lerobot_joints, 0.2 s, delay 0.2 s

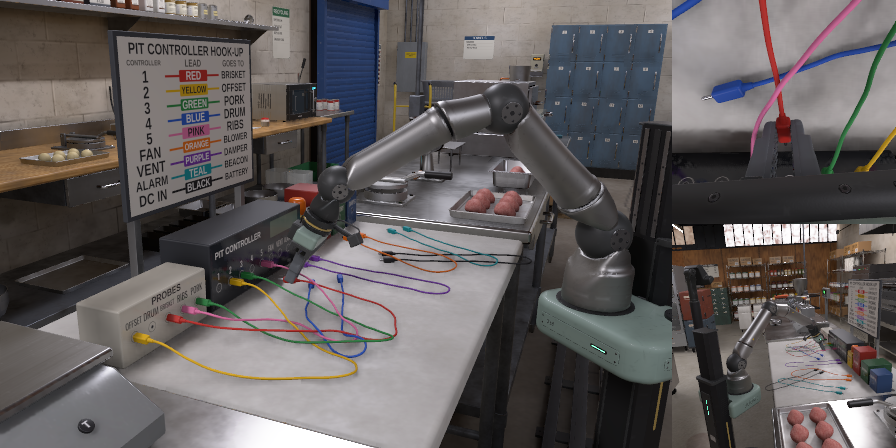R joints 8 39 -9 82 -7 36 30, 691 -209 40, 33 -27 -90, 63 78 0, 12. Torso joints 431. Camera 1083 930 478, -38 -89 -26, -92 39 1
{"j1.pos": 8.5, "j2.pos": 39.1, "j3.pos": -9.2, "j4.pos": 82.2, "j5.pos": -7.3, "j6.pos": 36.1, "j7.pos": 29.7, "grip.pos": 11, "t1.pos": 431.0}

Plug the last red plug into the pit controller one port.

{"j1.pos": 7.1, "j2.pos": 39.2, "j3.pos": -9.0, "j4.pos": 73.5, "j5.pos": -4.5, "j6.pos": 42.4, "j7.pos": 33.6, "grip.pos": 0, "t1.pos": 430.9}
